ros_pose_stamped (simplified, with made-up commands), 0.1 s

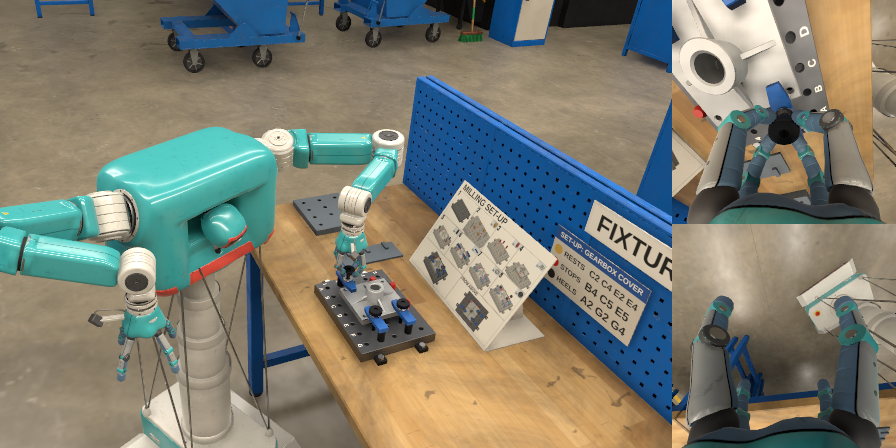R 289 -360 166, -1 0 -100, -17 98 0, 126, tips 0 -73 123, 72 0 123, 0 72 123, -72 0 123. L 364 226 110, 0 0 -100, -4 -100 0, 28, tips 0 21 123, 21 0 123, 0 -20 122, -20 0 123. Base. Camera 1128 -865 1079, -51 68 -53, 77 63 6
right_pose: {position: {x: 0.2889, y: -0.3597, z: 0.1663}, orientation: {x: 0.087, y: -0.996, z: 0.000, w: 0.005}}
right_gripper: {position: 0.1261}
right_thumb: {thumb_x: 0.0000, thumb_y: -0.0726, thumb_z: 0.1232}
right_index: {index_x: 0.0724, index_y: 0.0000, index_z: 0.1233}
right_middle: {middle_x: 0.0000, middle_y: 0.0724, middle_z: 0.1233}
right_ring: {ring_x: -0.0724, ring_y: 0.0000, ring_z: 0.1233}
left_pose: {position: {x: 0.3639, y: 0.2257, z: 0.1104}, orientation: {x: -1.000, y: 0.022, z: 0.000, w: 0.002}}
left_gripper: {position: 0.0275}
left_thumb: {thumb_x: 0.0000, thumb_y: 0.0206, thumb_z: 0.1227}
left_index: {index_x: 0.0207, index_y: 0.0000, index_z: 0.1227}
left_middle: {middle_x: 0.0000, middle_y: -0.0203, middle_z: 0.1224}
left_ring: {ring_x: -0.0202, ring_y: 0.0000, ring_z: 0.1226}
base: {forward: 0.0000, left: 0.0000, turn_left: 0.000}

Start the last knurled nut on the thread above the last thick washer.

right_thumb: {thumb_x: 0.0000, thumb_y: -0.0725, thumb_z: 0.1232}
right_index: {index_x: 0.0723, index_y: 0.0000, index_z: 0.1233}
right_middle: {middle_x: 0.0000, middle_y: 0.0723, middle_z: 0.1233}
right_ring: {ring_x: -0.0723, ring_y: 0.0000, ring_z: 0.1233}
left_pose: {position: {x: 0.3648, y: 0.2254, z: 0.1038}, orientation: {x: -1.000, y: 0.023, z: 0.000, w: 0.001}}
left_gripper: {position: 0.0126}
left_thumb: {thumb_x: 0.0000, thumb_y: 0.0069, thumb_z: 0.1156}
left_index: {index_x: 0.0009, index_y: 0.0000, index_z: 0.1126}
left_middle: {middle_x: 0.0000, middle_y: -0.0022, middle_z: 0.1132}
left_ring: {ring_x: -0.0012, ring_y: 0.0000, ring_z: 0.1126}
